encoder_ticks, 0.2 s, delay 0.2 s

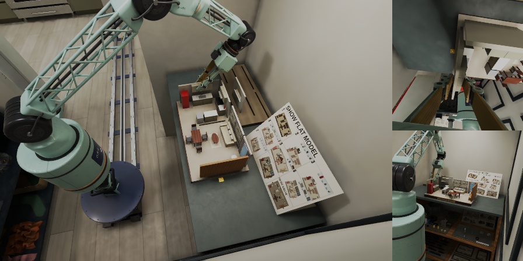R joints -10 56 71 7 91 12, 776 168 164, -62 2 -79, -7 -100 3, 33. Torso joints 176. Base. Camera 540 -605 949, 14 52 -84, 96 -28 -1
1938,2682,2851,2127,3085,2184,33,176,0,0,2048

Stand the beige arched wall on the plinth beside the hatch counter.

1938,2683,2838,2124,3097,2188,34,176,0,0,2048
